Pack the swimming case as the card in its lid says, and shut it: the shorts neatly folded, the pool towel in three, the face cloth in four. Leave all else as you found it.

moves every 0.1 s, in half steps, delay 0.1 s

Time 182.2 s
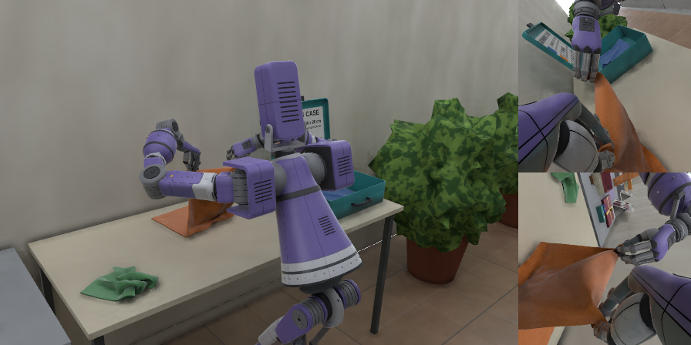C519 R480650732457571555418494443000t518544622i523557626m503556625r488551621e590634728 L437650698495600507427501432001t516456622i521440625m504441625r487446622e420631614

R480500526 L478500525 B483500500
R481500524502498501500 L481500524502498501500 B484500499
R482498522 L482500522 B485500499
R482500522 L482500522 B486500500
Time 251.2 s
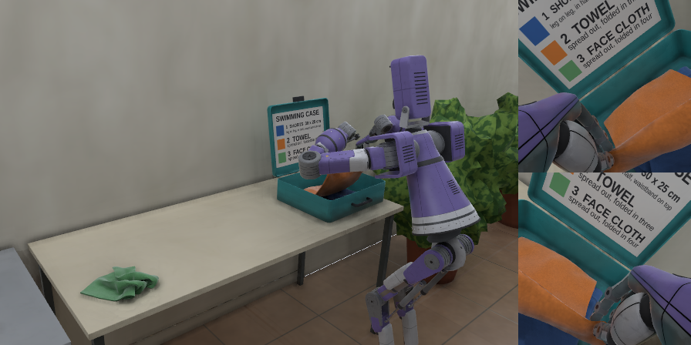C519 R641667803506600493438509578000t518544622i527555625m504554624r488551622e715637826 L593667764505600493563491423000t514457622i519441625m504445624r487447621e560639693

Rr500499500
hold
hold
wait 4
R488502510 L490502506e498494495
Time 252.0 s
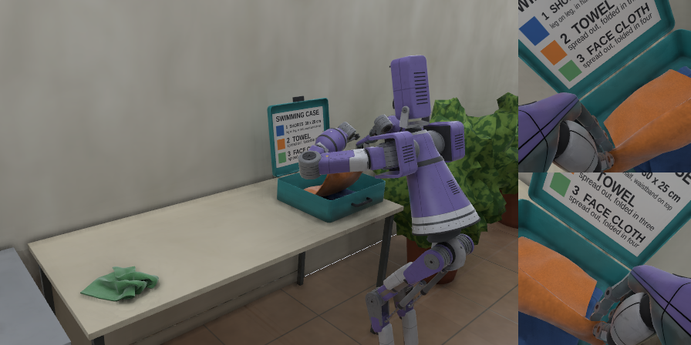C519 R641667803506600493438509578000t518544622i527555625m505554624r488550622e715637826 L593667764505600493563491423000t514457622i519441625m504445624r487447621e560639693

R477506518501500503500 L480506512502500501500
R474510520 L477508515
R477510518504500502500 L480510512502500501500
R481510515 L486512511502500501500
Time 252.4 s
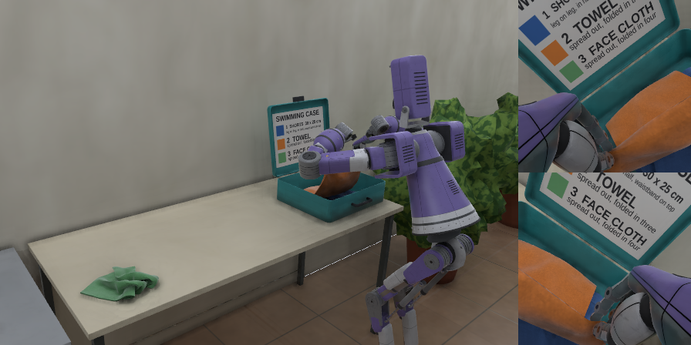C519 R637668806505600494438508578000t518544622i527555625m505554624r488550622e714638826 L590668767505600494563492422000t514457622i519441625m504445624r487447621e560639691

R486514511 L486514509504500502500
R486516509501498503500 L486516509
R486518509503498504500 L486518509
R486518513 L485518512502500501500
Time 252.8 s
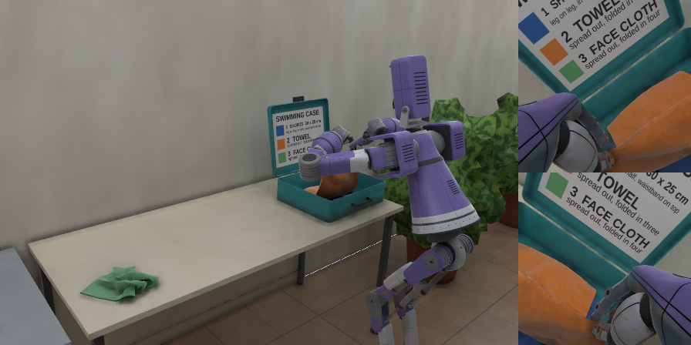C519 R633671809504600496437506577000t518544622i527555625m505554624r488550622e713639825 L587672769504600495563494422000t514457622i519441625m504445624r487447621e560640690

R483518516 L483518516503500504500
R479516519502502501500 L482516518
R479518519504500502500 L481518519502500501500
R481518519503500504500 L480518521502500501500
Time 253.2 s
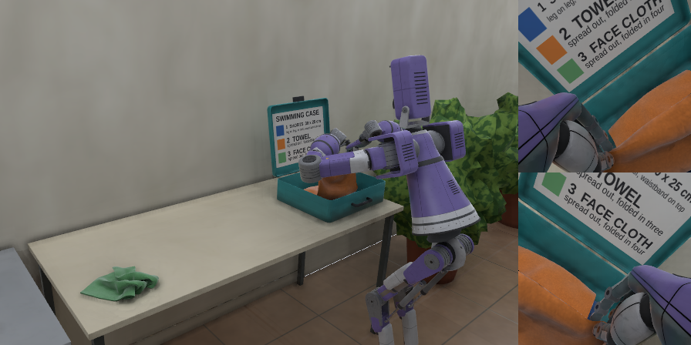C519 R629675812503600497437504578000t518544622i527555625m505554624r488550622e712642825 L583675772502600496563496422000t514457622i519441625m504445624r487447621e561642690

R480518521 L478516520504500502500
R480516521502500501500 L481516519
R480516521504500502500 L479518519
R481518519 L480518521501498503500
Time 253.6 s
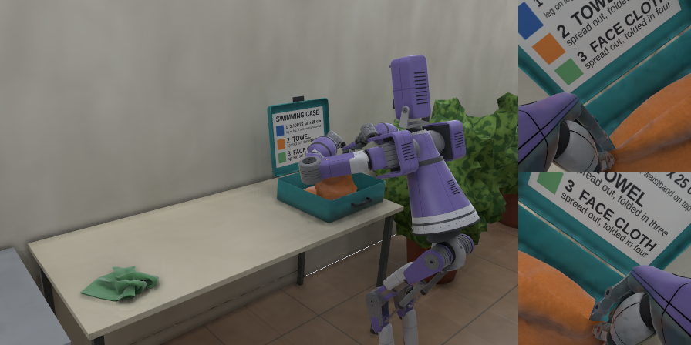C519 R625679817502600498437503578000t518544622i527555625m505554624r488550622e710644824 L579679777502600498563497422000t514457622i519441625m504445624r487447621e561644691

R481518519e494502499 L480516521503498504500
R481518519501500503500e494500499 L480518521504500502500
R480518521503500504500 L480518521
R479522523 L480522521
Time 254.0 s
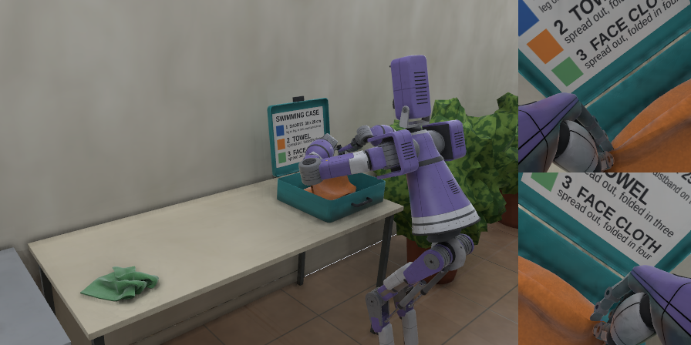C519 R621683821500600499437501578000t518544622i527555626m505554624r488550622e708644824 L574683782500600499563499422000t514457622i519441625m504445624r487447621e562646692

R479522523 L480522521
R479524523 L477524522
R479524523 L477526522e501504512
R479526523 L477526522
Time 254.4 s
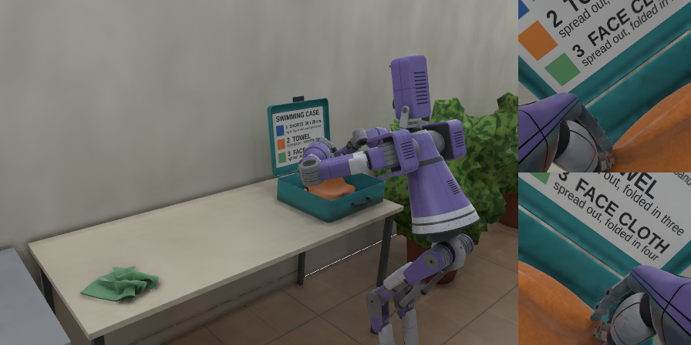C519 R616688826500600500437500578000t518544622i527555626m505554624r488550622e706647823 L569688787501600499563499422000t514457622i519441625m504445624r487447621e562648695

R477526522 L479524523
R477526522 L479526523
R480526521 L480526521
R481524519 L480524521
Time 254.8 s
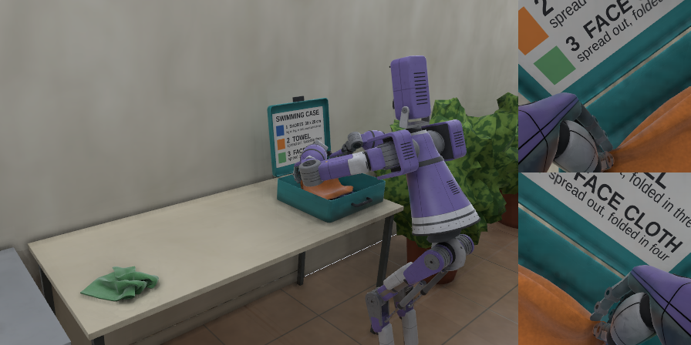C519 R611694831500600500437500578000t518544622i527555626m505554624r488550622e703649822 L565694791501600499563499422000t514457622i519441625m504445624r487447621e563650698

R483524520 L483524520
R483524520 L482524518
R482524518e485502494 L484524519
R484524519 L484524519
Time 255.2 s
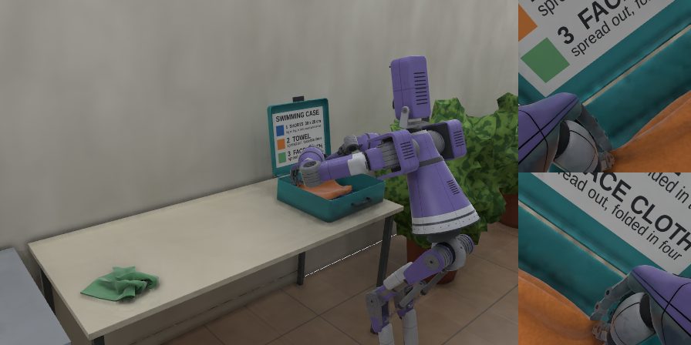C519 R607699835500600500437500578000t518544622i527555626m505554624r488550622e699651821 L561699796501600499563499422000t514457622i519441625m504445624r487447621e564652701

R485522517 L485524517
R487526516 L485526517
R487524516 L486524515
R486524513 L488522514
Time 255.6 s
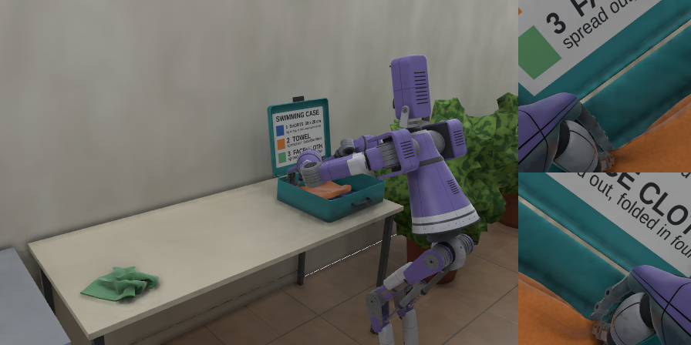C519 R604704839500600500437500578000t518544622i527555626m505554624r488550622e696652820 L557704800501600499563499422000t514457622i519441625m504445624r487447621e566654705

R489522512 L489522512
R494514508 L494514508
hold
hold
